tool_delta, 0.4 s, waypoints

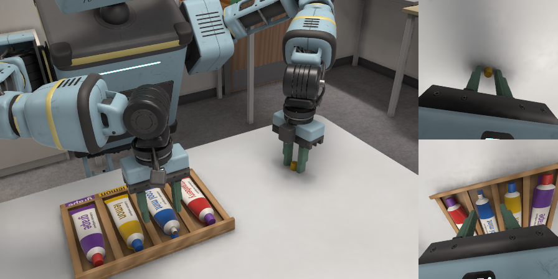R -114 491 569, 0 100 0, -90 0 -43, 52. L 176 537 768, -1 100 0, 61 0 -79, 30. Base. Camera 553, -2 51 86, 100 5 0

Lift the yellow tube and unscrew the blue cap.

R500556494500500500500 L495500456500496504500 B500500500
